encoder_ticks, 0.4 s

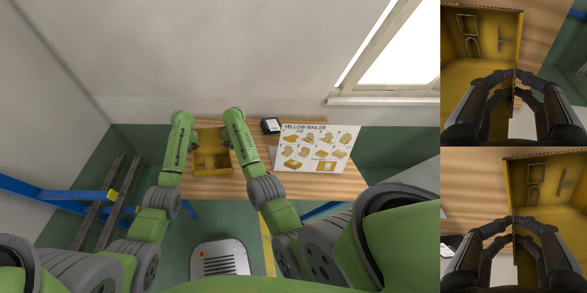R joints -9 2 63 41 35 -114 -39, 614 -126 179, 24 -1 -97, 8 100 1, 0, tips 18 -7 144, 18 5 143, -18 6 144, -18 -7 144. L joints -13 11 46 55 39 -121 -34, 620 86 179, 23 0 -97, -3 100 -1, 0, tips 19 8 145, 18 -5 144, -18 -7 145, -18 6 145. Torso joints 809. Base. Head -7 53. Camera 111 -10 828, 60 -7 -80, -12 -99 0
1944,2071,2770,2520,2444,747,1604,0,18,-7,144,18,5,143,-18,6,144,-18,-7,144,1898,2172,2567,2674,2487,668,1659,0,19,8,145,18,-5,144,-18,-7,145,-18,6,145,809,0,0,2048,1967,2648

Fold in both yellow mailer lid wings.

1908,1831,2776,2761,2286,973,1581,0,18,12,132,18,-22,125,-18,-24,124,-18,24,124,1861,1963,2557,2906,2317,888,1629,0,19,-16,131,18,26,123,-18,26,122,-18,-27,122,809,0,0,2048,1968,2648
